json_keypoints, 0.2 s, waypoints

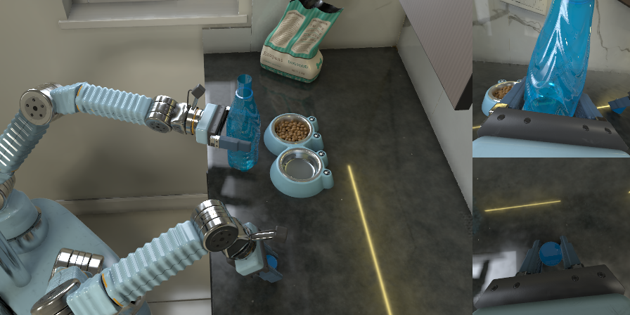R 316 -616 883, 40 -35 -85, -65 -76 0, 37. L 516 -384 977, 44 -90 0, -90 -44 0, 81. Camera -105 -872 1823, 49 42 -77, 66 -75 1
{"right": {"points": [268.0, -573.6, 984.7, 334.6, -594.3, 883.0, 297.5, -637.2, 883.3]}, "left": {"points": [463.3, -276.2, 977.3, 470.6, -406.1, 976.9, 561.0, -362.1, 976.8]}}

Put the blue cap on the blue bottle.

{"right": {"points": [268.3, -573.8, 984.8, 323.0, -608.3, 883.2, 309.8, -623.6, 883.3]}, "left": {"points": [463.1, -275.7, 977.5, 474.9, -403.4, 977.0, 556.4, -363.8, 977.0]}}
